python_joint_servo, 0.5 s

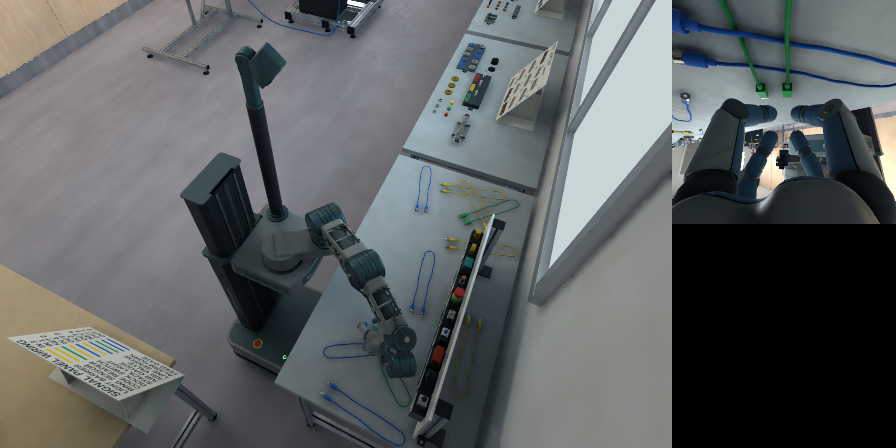R joints -36 72 66 54 24 107 118, 459 -94 71, -51 51 -69, -85 -15 51, 32, tips 0 -26 157, 26 0 157, 0 25 157, -26 0 157. Torso joints 580. Base. Camera 589 -611 1385, -27 53 -81, 90 44 -1
arm.servo_j([-0.634, 1.260, 1.156, 0.951, 0.427, 1.859, 2.061])
arm.gripper.move(0.032)
arm.move_thumb(0.000, -0.026, 0.157)
arm.move_index(0.026, 0.000, 0.157)
arm.move_middle(0.000, 0.025, 0.157)
arm.move_ring(-0.026, 0.000, 0.157)
torso.move(0.580)
base.move(0.000, 0.000, 0.000)

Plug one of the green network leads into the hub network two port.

arm.servo_j([-0.536, 1.164, 1.264, 0.925, 0.400, 1.896, 2.067])
arm.gripper.move(0.033)
arm.move_middle(0.000, 0.026, 0.157)
